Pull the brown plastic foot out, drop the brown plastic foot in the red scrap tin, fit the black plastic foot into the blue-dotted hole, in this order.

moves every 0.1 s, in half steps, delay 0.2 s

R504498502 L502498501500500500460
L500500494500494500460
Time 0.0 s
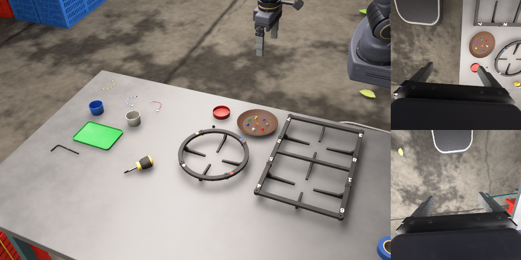C542 R584653644500600500452500412110e661586655 L547674539500600500452500412110e620587530

L499504487500482500460
L495510476500470500500
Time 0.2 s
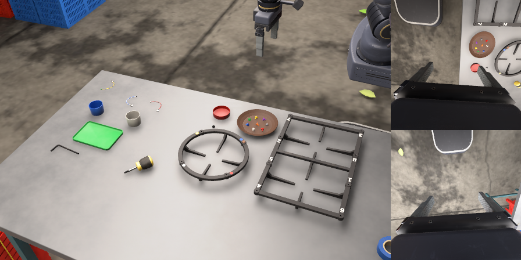C542 R584652644500600500452500412110e661586655 L547674539500600500453500412110e619587530

L491514468500462500460
L490516461500454500460
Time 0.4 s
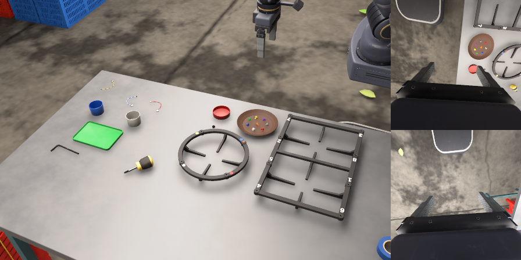C542 R584652644500600500452500412110e661586655 L546675537500600500460500408097e619587530

L488516456499446502460
L487518453499444502460
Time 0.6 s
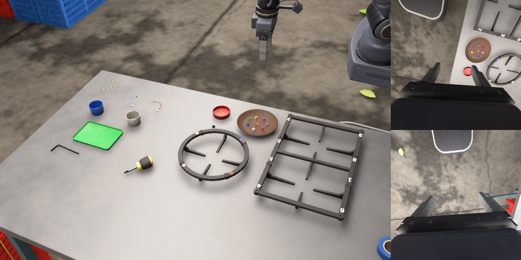C542 R584652644500600500452500412110e661586655 L545677533501600500475500403068e617587530

L487518453500444500466
L485520453500442500500
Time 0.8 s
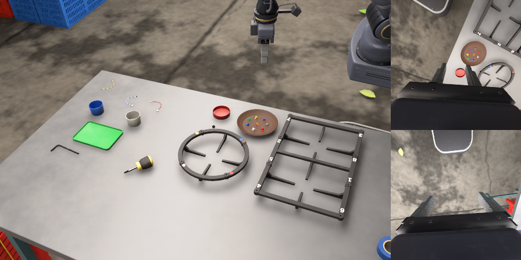C542 R584652644500600500452500412110e661586655 L543679528500600500496500400040e615588530

L487520453499444502500
L487518453499444502500
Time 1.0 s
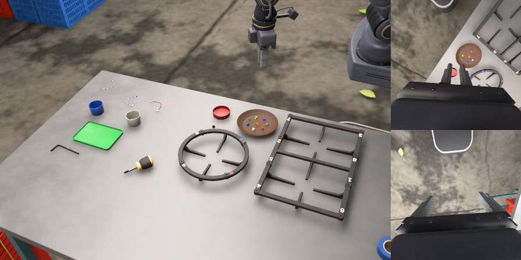C542 R584652644500600500452500412110e661586655 L541681522500600500518500402013e613589530

L487518453500444500500
L487520453500444500500
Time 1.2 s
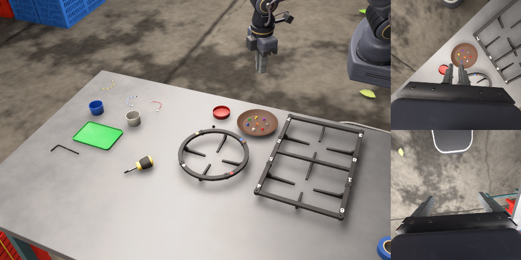C542 R584652644500600500452500412110e661586655 L540684517500600500539500408013e610591530

L487520452500444500500
L487518452499444502500
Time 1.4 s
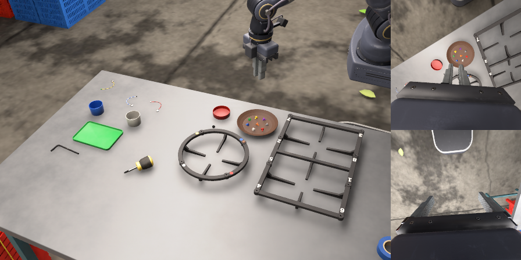C542 R584652644500600500452500412110e661586655 L538686512500600500558500418013e607592529

L485518453499442502500
L485518453500442500500
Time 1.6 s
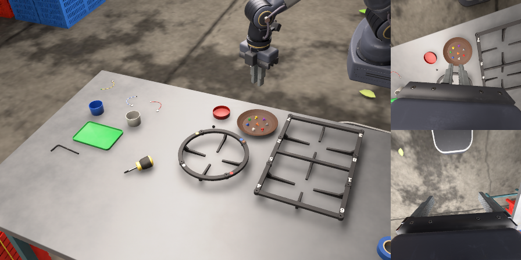C542 R584652644500600500452500412110e661586655 L536688507500600501573500432013e604594529

L487520453500444500500
L487520453499444502500
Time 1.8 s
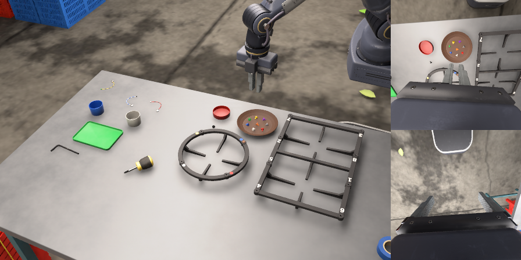C542 R584652644500600500452500412110e661586655 L534691501500600500587500450013e600597528

L487518452499444502500
L487518453500444500500
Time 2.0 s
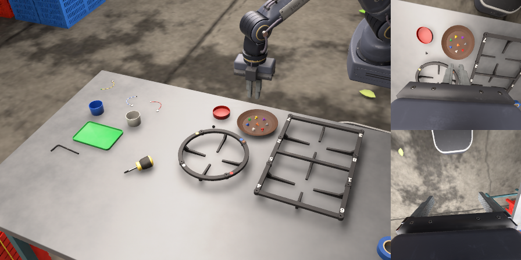C542 R584652644500600500452500412110e661586655 L532693496500600500595500470013e597600527

L485522453500442500500
L485534453500444500500
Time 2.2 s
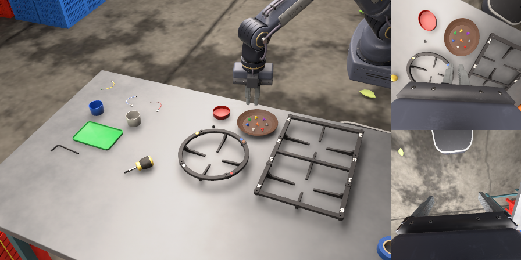C542 R584652644500600500452500412110e661586655 L531695491500600500600500491013e593603526

L487546453500448500500
L489550459497458501500
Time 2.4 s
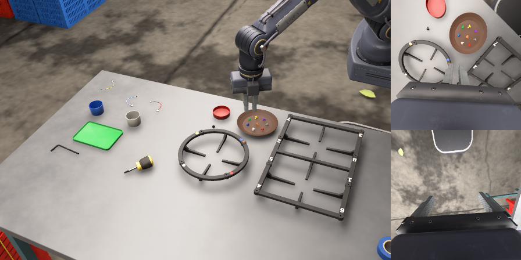C542 R584652644500600500452500412110e661586655 L528698486500600501599500513013e590607525

L491548468497468501500
L495538476499476502500
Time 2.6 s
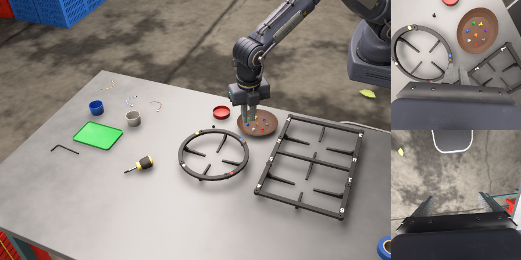C542 R584652644500600500452500412110e661586655 L527704480501600501595499531013e586612523

L498524484499484502500
L499512491
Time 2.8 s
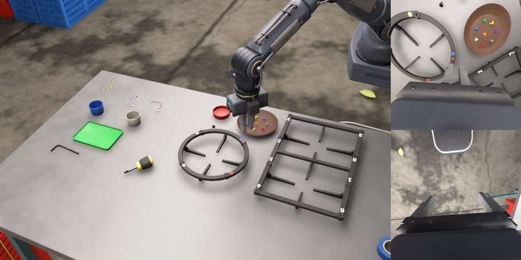C542 R584652644500600500452500412110e661586655 L526708478500600500592500539013e583617522

L501504498500498500500
hold
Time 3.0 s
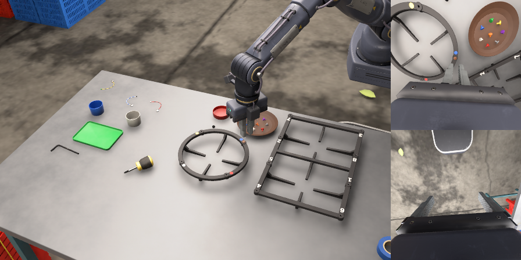C542 R584652644500600500452500412110e661586655 L525712476500600500589500546013e581620521

hold
hold
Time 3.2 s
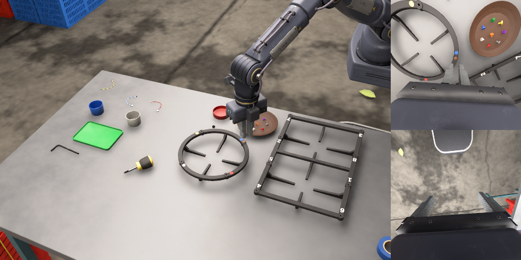C542 R584652644500600500452500412110e661586655 L525712476500600500589500546013e581620520

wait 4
L504496502
L506494502
hold
hold
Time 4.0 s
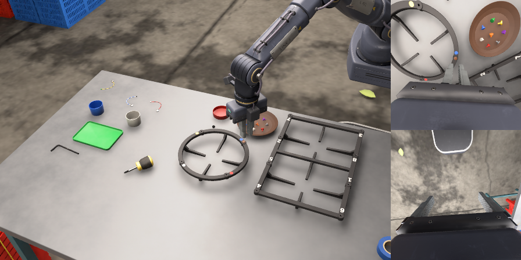C542 R584652644500600500452500412110e661586655 L525712476500600500589500546013e581620520

L502500501
L501504503
L498512506
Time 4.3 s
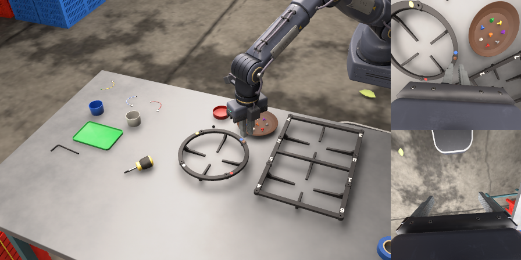C542 R584652644500600500452500412110e661586655 L526712476500600500589500546013e581620521

L497518507
L496522509
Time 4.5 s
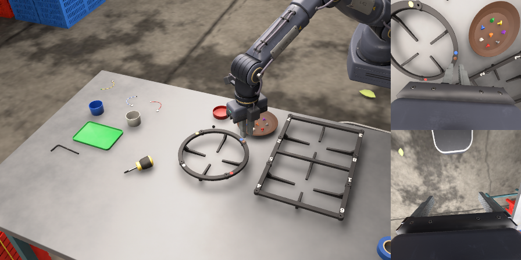C542 R584652644500600500452500412110e661586655 L526712476500600500589500546013e581620521

L499524508
L500522506
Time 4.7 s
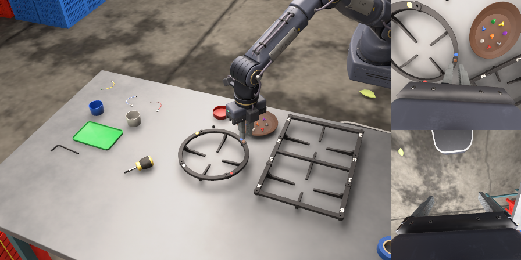C542 R584652644500600500452500412110e661586655 L525714477500600500589500546013e580621521

L500518504
L501516503
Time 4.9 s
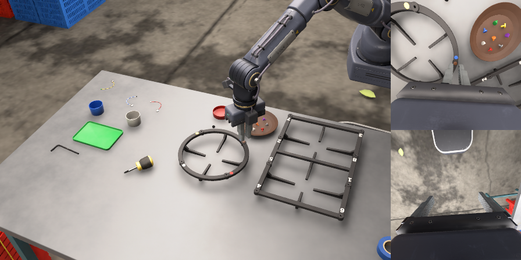C542 R584652644500600500452500412110e661586655 L524717477500600500589500546013e579623521

L502510501
L503504499
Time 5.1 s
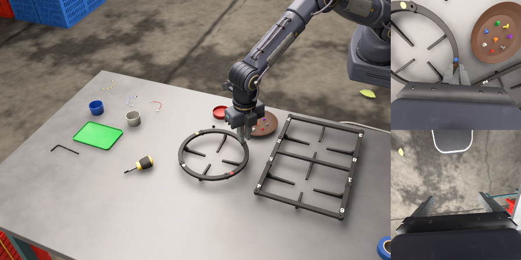C542 R584652644500600500452500412110e661586655 L524720478500600500589500546013e579624521

hold
hold
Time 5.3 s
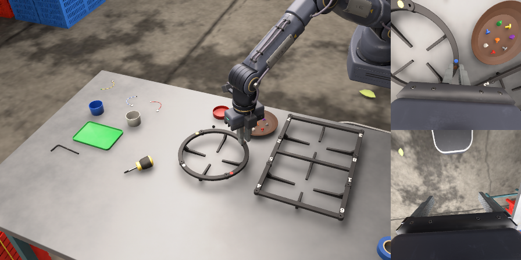C542 R584652644500600500452500412110e661586655 L524721478500600500589500546013e578625521

hold
L502498501500500500497
hold
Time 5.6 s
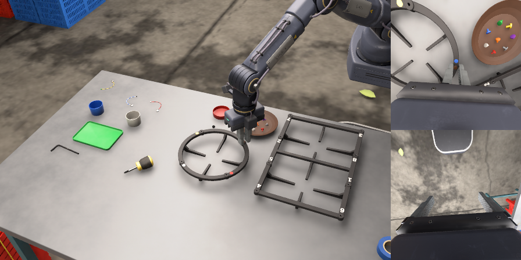C542 R584652644500600500452500412110e661586655 L524721478500600500589500546013e578625521

L502498501499500502497
hold
L504498502500500500497
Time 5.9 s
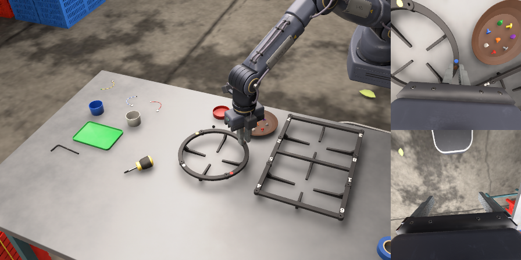C542 R584652644500600500452500412110e661586655 L524721478500600500589500546011e578625521

hold
hold
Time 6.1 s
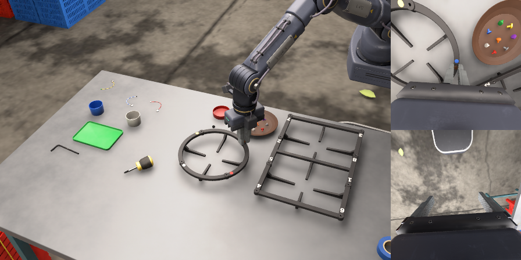C542 R584652644500600500452500412110e661586655 L524721478499600500589501546009e578625521

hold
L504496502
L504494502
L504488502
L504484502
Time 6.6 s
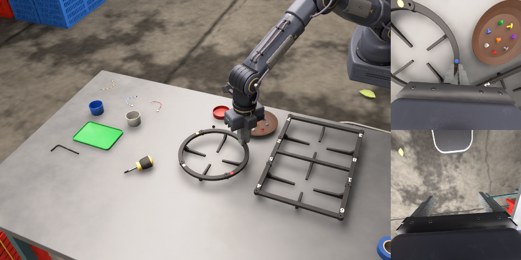C542 R584652644500600500452500412110e661586655 L524721478500600500589500546009e578625521

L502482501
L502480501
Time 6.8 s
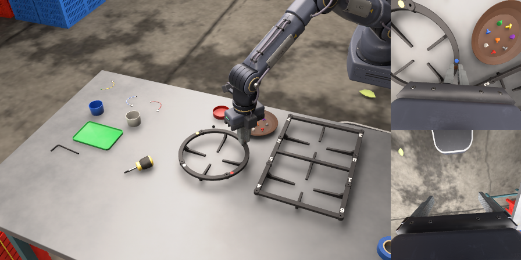C542 R584652644500600500452500412110e661586655 L524721478500600500589500546009e578624521

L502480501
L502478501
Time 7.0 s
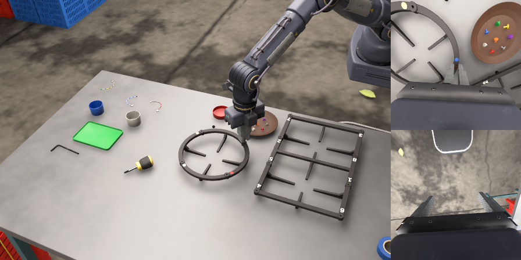C542 R584652644500600500452500412110e661586655 L524719478500600500589500546009e579623521

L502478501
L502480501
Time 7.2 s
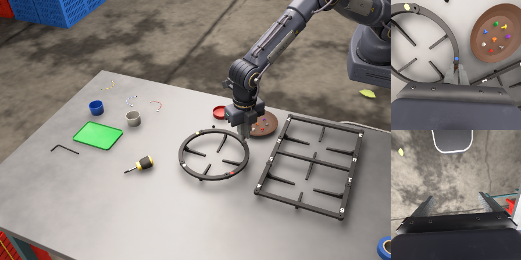C542 R584652644500600500452500412110e661586655 L524717478500600500589500546010e579622521

L502486501
hold
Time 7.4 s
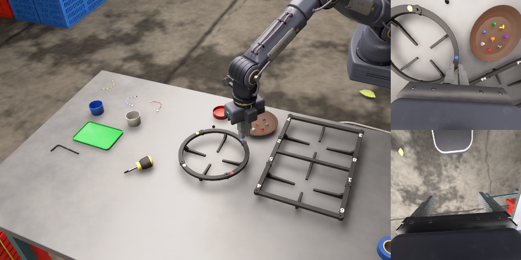C542 R584652644500600500452500412110e661586655 L524714478500600500589500546009e580621521

hold
hold
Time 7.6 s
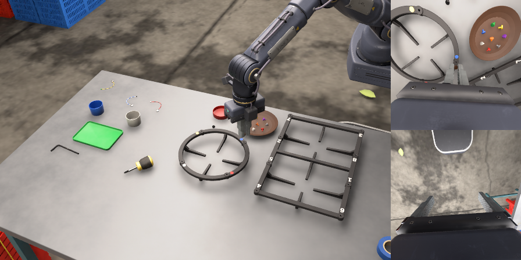C542 R584652644500600500452500412110e661586655 L524713478500600500589500546009e580621522

L497492518500502500500
L490486539500504500500
L482488560500504500500
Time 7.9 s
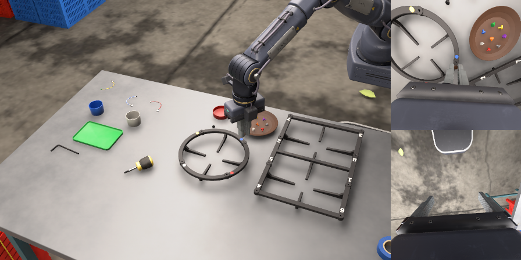C542 R584652644500600500452500412110e661586655 L524713478500600500589500546009e580621522

L477494573500506500500
L471498586500508500500
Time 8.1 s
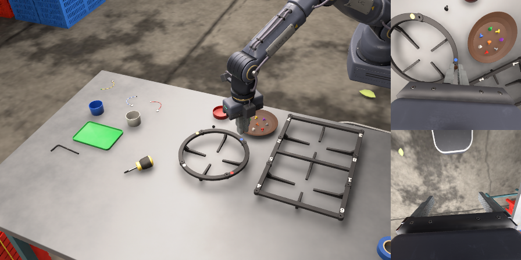C542 R584652644500600500452500412110e661586655 L523712482500600500589500545009e580619524

L468500595500508500500
L468502599500508500500
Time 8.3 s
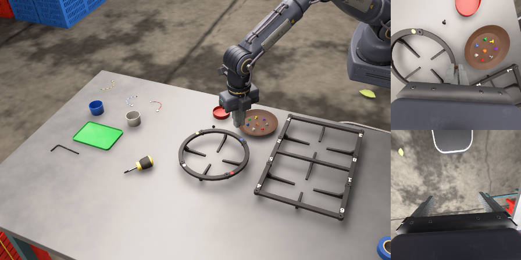C542 R584652644500600500452500412110e661586655 L520712489500600500590500543009e579618527

L469504596500508500500
L471512592502506501500
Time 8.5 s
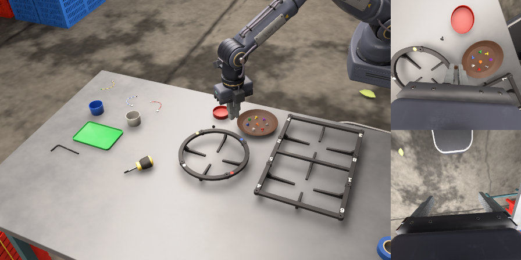C542 R584652644500600500452500412110e661586655 L516712500500600500592500540009e578617532

L473522582502506501500
L482536553500506500500
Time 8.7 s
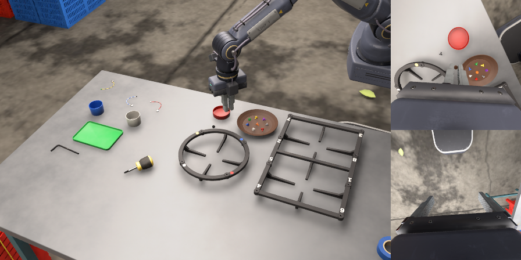C542 R584652644500600500452500412110e661586655 L512713510500600500593500537009e577617537

L494548526500504500500
L500542506
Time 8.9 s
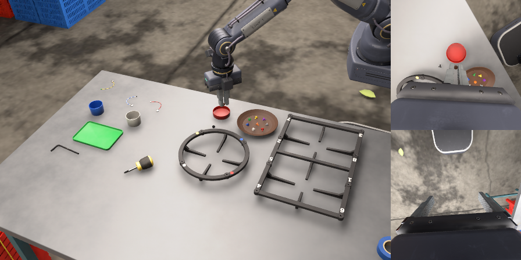C542 R584652644500600500452500412110e661586655 L509715519500600500594500535009e575619541

L502526501
L504512502
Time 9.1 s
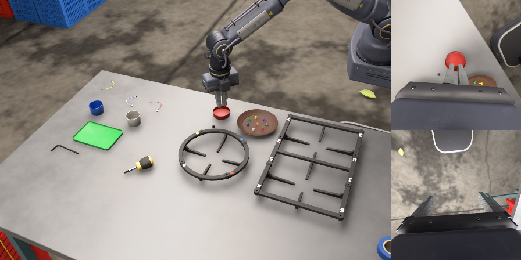C542 R584652644500600500452500412110e661586655 L508721522500600500594500534009e573622542

hold
L502498501500502500500
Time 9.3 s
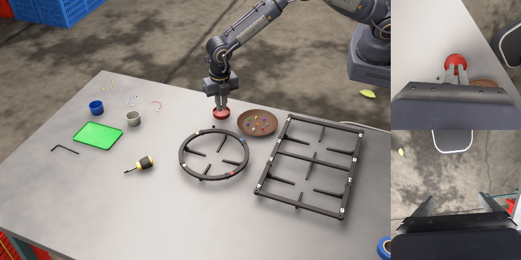C542 R584652644500600500452500412110e661586655 L508724522500600500594500534009e572624542

hold
hold
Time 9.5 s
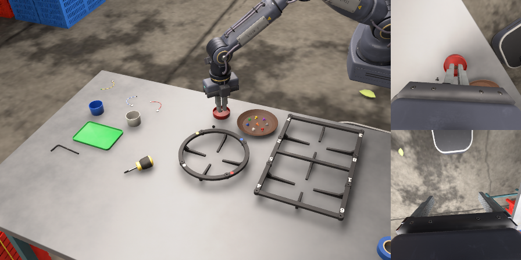C542 R584652644500600500452500412110e661586655 L508725523500600500594500534009e571624542

L504498502500500500509
hold
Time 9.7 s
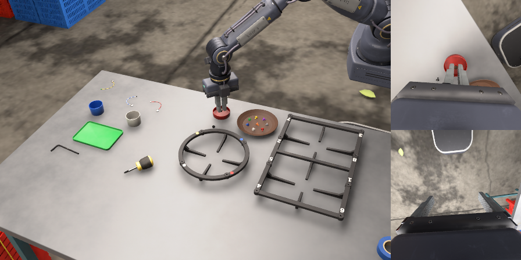C542 R584652644500600500452500412110e661586655 L508725522500600500594499533009e571624542

L502496501
hold
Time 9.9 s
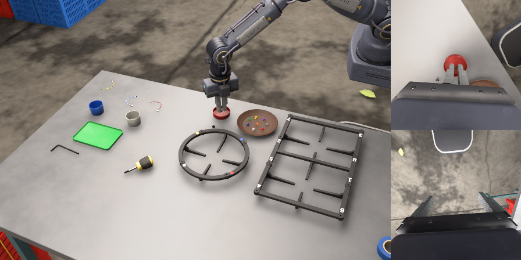C542 R584652644500600500452500412110e661586655 L508725522501600500594499533009e571624542

hold
hold
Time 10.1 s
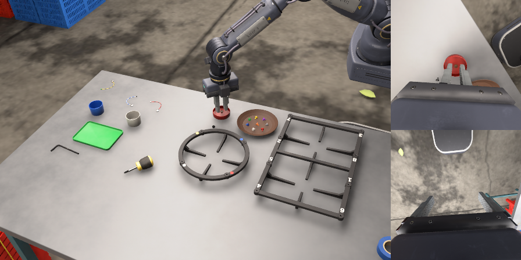C542 R584652644500600500452500412110e661586655 L508725523501600500594499533018e571624542

L502478501503500503500
L501456498507500505500e517476479
L498448484519502508500e521482455
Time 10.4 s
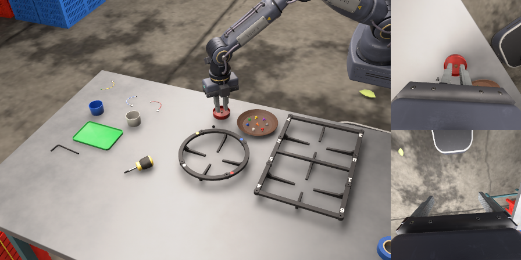C542 R584652644500600500452500412110e661586655 L508725522501600500594499533018e571624542

L491454468532506511500
L484472450544508514500
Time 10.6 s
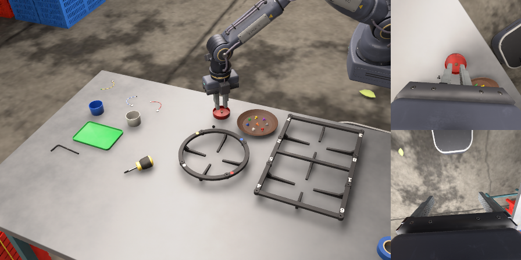C542 R584652644500600500452500412110e661586655 L508720522499600503594500533018e573621540

L478490439552508515500
R502500501 L479502440554506516500
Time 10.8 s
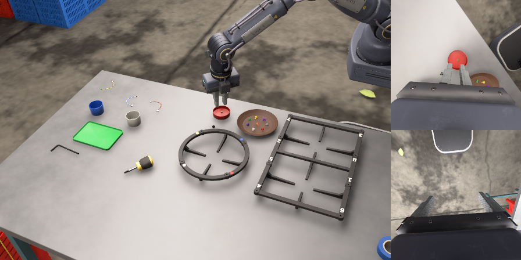C542 R584652644500600500452500412110e661586655 L507715519495599514595500531018e576620533

R502500501 L483506446548506515500
L491518464536506513500
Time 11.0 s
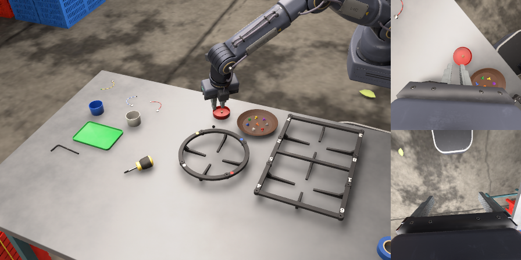C542 R584652644500600500452500412110e661586655 L505714514492596528596500529018e576628522

L497532481525504508500
L500530496514502503500
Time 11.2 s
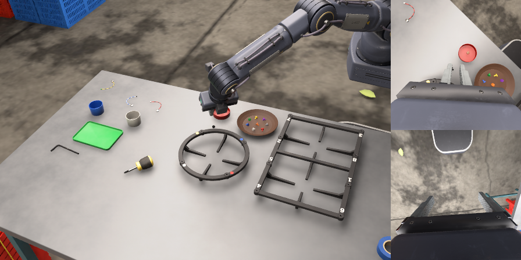C542 R584653644500600500452500412110e661586655 L502715506487586549597500526018e575640513

L502520501
hold
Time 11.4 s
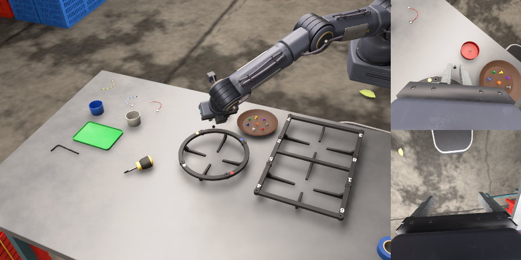C542 R584653644500600500452500412110e661586655 L501718504485580558597501524018e575651509

L504502502
hold
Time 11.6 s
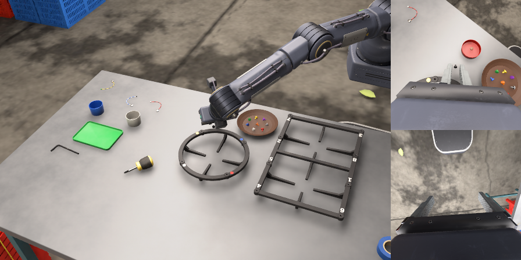C542 R584653644500600500452500412110e661586655 L501721504485579560597500524018e575655508

hold
hold
